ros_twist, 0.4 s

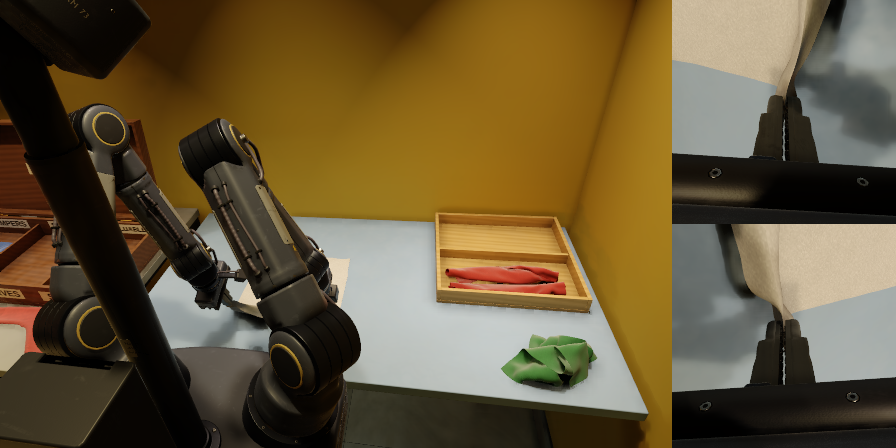R 390 -133 863, 41 0 -91, 91 -1 41, 2. L 392 127 863, 40 -1 -91, -91 1 -40, 2. Base. Camera -360 -339 1634, 81 17 -56, 16 -98 -7

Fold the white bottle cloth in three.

right_twist: {linear: {x: 0.002, y: -0.001, z: 0.003}, angular: {x: 0.00, y: 0.02, z: 0.00}}
right_gripper: {position: 0.000}
left_twist: {linear: {x: 0.002, y: 0.001, z: 0.003}, angular: {x: 0.00, y: 0.01, z: 0.00}}
left_gripper: {position: 0.000}
cmd_vel: {linear: {x: 0.000, y: 0.000}, angular: {z: 0.000}}
